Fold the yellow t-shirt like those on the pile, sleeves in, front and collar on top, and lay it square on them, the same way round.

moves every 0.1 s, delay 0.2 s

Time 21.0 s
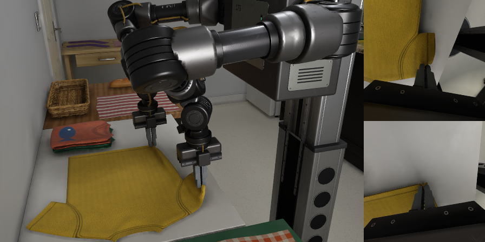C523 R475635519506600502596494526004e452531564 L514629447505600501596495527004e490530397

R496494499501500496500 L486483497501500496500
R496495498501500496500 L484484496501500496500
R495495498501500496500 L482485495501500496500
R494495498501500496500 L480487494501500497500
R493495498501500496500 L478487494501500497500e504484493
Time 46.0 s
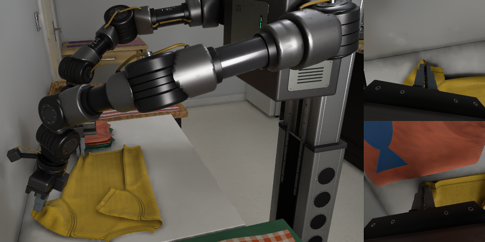C523 R415635503493600498596507527004e452533545 L411629424461592505512500599004e491541400

hold
hold
hold
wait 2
R501496501499500502500 L504491501499500502500
R502493502499500504500 L509482503499500503500
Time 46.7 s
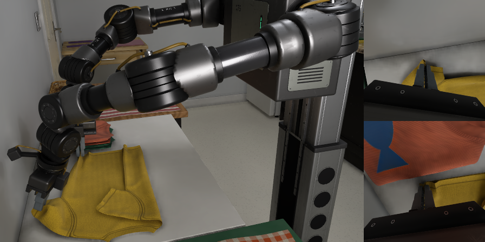C523 R415635503494600498596507526004e452533545 L411628424461592505512500599004e491540399

R503491502499500505500 L513479504500500503500
R505493501499500504500 L515482504501500503500
R505494501499500504500 L517484503e508487479
R504495501499500505500 L518485504500500502500
R505496501498500505500 L520486505500500503500
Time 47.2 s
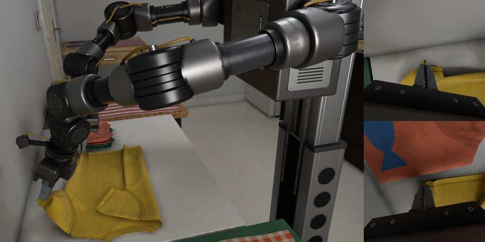C523 R416632503488599497596513527004e452531550 L416621425457590505512501599004e494536390

R507496502498500505500 L523488506501500503500
R507496503499500505500 L525489507501500502500
R507496502499501505500 L526491507500500502500
R507498502499500505500 L527494507500500503500e508497486
R508498502499500505500 L528496507501500503500e508497487
